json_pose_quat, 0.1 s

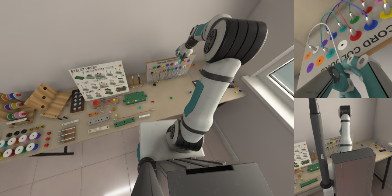R 673 -151 281, 34 6 -94, 93 15 34, 34, tips 0 28 100, 8 2 144, 13 17 146, -12 23 149, -8 1 144. Base. Camera 9 181 837, 48 -4 -88, -8 -100 0
{"arm": {"position": [0.673, -0.151, 0.281], "rotation": [0.112, 0.638, 0.750, 0.134], "gripper": 0.034, "thumb": [0.000, 0.028, 0.100], "index": [0.008, 0.002, 0.144], "middle": [0.013, 0.017, 0.146], "ring": [-0.012, 0.023, 0.149], "little": [-0.008, 0.001, 0.144]}, "base": [0.000, 0.000, 0.000]}

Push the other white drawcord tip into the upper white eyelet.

{"arm": {"position": [0.643, -0.158, 0.274], "rotation": [0.138, 0.627, 0.749, 0.164], "gripper": 0.032, "thumb": [0.000, 0.028, 0.101], "index": [-0.011, 0.003, 0.131], "middle": [0.009, 0.018, 0.145], "ring": [-0.008, 0.021, 0.148], "little": [0.011, 0.003, 0.132]}}
